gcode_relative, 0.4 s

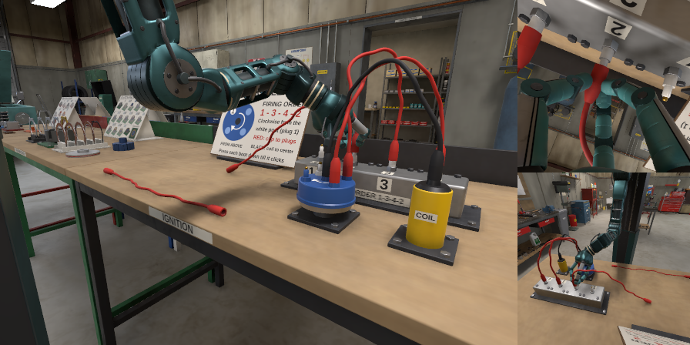R 603 96 137, 74 21 -63, -23 97 4, 7, tips 0 -24 151, 4 2 153, -6 3 153. Base. Camera 103 -427 234, 42 87 -25, 90 -43 0

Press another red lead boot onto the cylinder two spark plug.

G91 G1 X1.2 Y0.4 Z-13.3 A0.0 B0.0 C0.0 S33.3
M100 (thumb) 0.0 8.0 -6.0
M100 (index) -8.1 -5.0 -13.0
M100 (middle) 8.9 -4.9 -12.9
